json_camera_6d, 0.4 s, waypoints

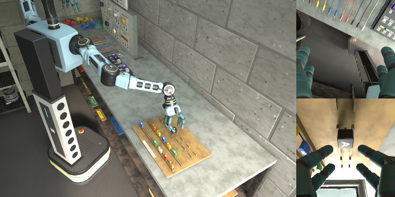R 152 158 1256, 22 94 24, 87 -31 38, 39, tips 19 -28 131, 19 27 131, -19 27 131, -19 -27 131. L -576 -675 1735, -1 78 63, 82 37 -44, 112, tips 19 66 131, 19 -66 131, -19 -66 131, -19 66 131. Base. Camera 1828, 1 -78 -63
{"right": {"position": [0.152, 0.158, 1.256], "rotation": [-0.437, -0.128, 0.890, 0.872, -0.305, 0.384], "gripper": 0.039, "thumb": [0.019, -0.028, 0.131], "index": [0.019, 0.027, 0.131], "middle": [-0.019, 0.027, 0.131], "ring": [-0.019, -0.027, 0.131]}, "left": {"position": [-0.576, -0.675, 1.735], "rotation": [0.577, -0.505, 0.642, 0.817, 0.369, -0.444], "gripper": 0.112, "thumb": [0.019, 0.066, 0.131], "index": [0.019, -0.066, 0.131], "middle": [-0.019, -0.066, 0.131], "ring": [-0.019, 0.066, 0.131]}, "base": [0.000, 0.000, 0.000]}

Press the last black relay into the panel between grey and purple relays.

{"right": {"position": [0.152, 0.170, 1.266], "rotation": [-0.433, -0.130, 0.892, 0.874, -0.300, 0.381], "gripper": 0.039, "thumb": [0.019, -0.028, 0.131], "index": [0.019, 0.028, 0.131], "middle": [-0.019, 0.027, 0.131], "ring": [-0.019, -0.027, 0.131]}, "left": {"position": [-0.576, -0.675, 1.735], "rotation": [0.577, -0.505, 0.642, 0.817, 0.369, -0.444], "gripper": 0.112, "thumb": [0.019, 0.066, 0.131], "index": [0.019, -0.066, 0.131], "middle": [-0.019, -0.066, 0.131], "ring": [-0.019, 0.066, 0.131]}, "base": [0.000, 0.000, 0.000]}
